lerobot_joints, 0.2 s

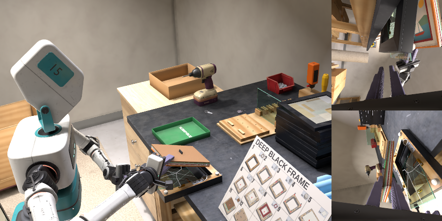R joints 109 80 -103 119 -42 27 -121, 502 -162 1062, 52 81 -28, -34 -10 -93, 21. L joints 24 35 -69 119 64 14 77, 376 -102 923, 42 -87 26, 16 36 92, 16. Torso joints 270. Base. Camera 357 -1359 1872, 11 89 -45, 98 -16 -8
{"right_j1.pos": 109.0, "right_j2.pos": 79.6, "right_j3.pos": -102.9, "right_j4.pos": 118.5, "right_j5.pos": -41.6, "right_j6.pos": 26.9, "right_j7.pos": -121.1, "right_grip.pos": 16, "left_j1.pos": 23.8, "left_j2.pos": 35.0, "left_j3.pos": -69.2, "left_j4.pos": 118.8, "left_j5.pos": 64.3, "left_j6.pos": 13.8, "left_j7.pos": 76.6, "left_grip.pos": 12, "t1.pos": 270.1, "forward.pos": 0.0, "left.pos": 0.0, "turn_left.pos": 0.0}

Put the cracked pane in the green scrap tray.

{"right_j1.pos": 108.7, "right_j2.pos": 79.8, "right_j3.pos": -102.7, "right_j4.pos": 118.7, "right_j5.pos": -41.0, "right_j6.pos": 26.6, "right_j7.pos": -121.8, "right_grip.pos": 0, "left_j1.pos": 22.1, "left_j2.pos": 36.0, "left_j3.pos": -57.3, "left_j4.pos": 125.3, "left_j5.pos": 69.3, "left_j6.pos": -5.2, "left_j7.pos": 74.4, "left_grip.pos": 12, "t1.pos": 270.2, "forward.pos": 0.0, "left.pos": 0.0, "turn_left.pos": 0.0}
